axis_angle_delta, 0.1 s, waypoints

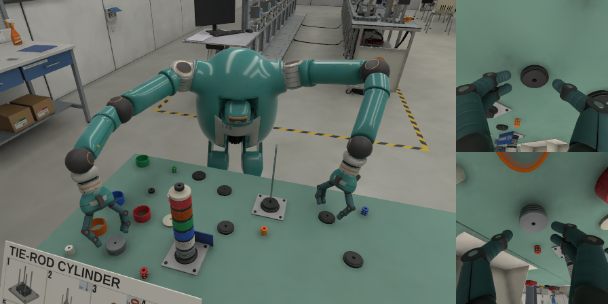R 702 -382 60, 28 27 -92, -71 70 -1, 63, tips 0 -41 146, 12 39 147, -12 39 147. L 557 308 35, 13 -24 -96, 87 50 -1, 65, tips 0 42 141, 12 -40 142, -12 -40 142. Base. Camera 1316 -42 746, -84 0 -54, 0 100 1

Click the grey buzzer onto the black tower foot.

right position: 0.2 0.4 -3.0; rotation: 0.49 -0.44 0.75 0.9; gripper: 6.3; thumb: 0.0 0.0 0.0; index: 0.0 0.0 0.0; middle: 0.0 0.0 0.0
left position: 0.0 0.0 0.0; gripper: 6.5; thumb: 0.0 0.0 0.0; index: 0.0 0.0 0.0; middle: 0.0 0.0 0.0
base: 0.0 0.0 0.0
